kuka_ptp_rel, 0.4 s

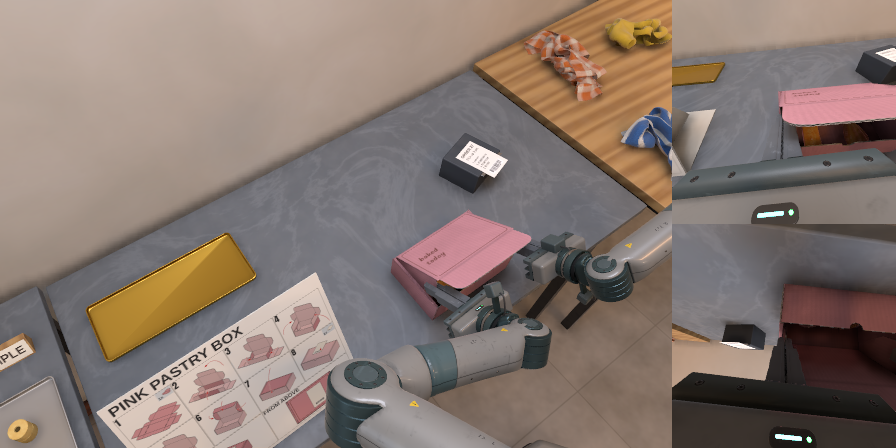R joints 70 29 -109 116 2 -79 105, 656 -71 101, 83 11 -55, -10 99 4, 1. L joints 72 31 -113 121 4 -93 117, 628 144 101, 83 11 -55, 16 -99 4, 1. Torso joints 762. Base. Camera 296 528 1057, 50 -24 -83, -46 -89 -2

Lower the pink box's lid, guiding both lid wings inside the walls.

R: PTP_REL {A1 0.35, A2 -0.04, A3 -0.14, A4 0.15, A5 0.36, A6 -0.08, A7 -0.77}
R: GRIP(25.9)
L: PTP_REL {A1 -0.04, A2 -0.01, A3 0.05, A4 -0.01, A5 -0.01, A6 -0.02, A7 -0.04}
L: GRIP(0.3)
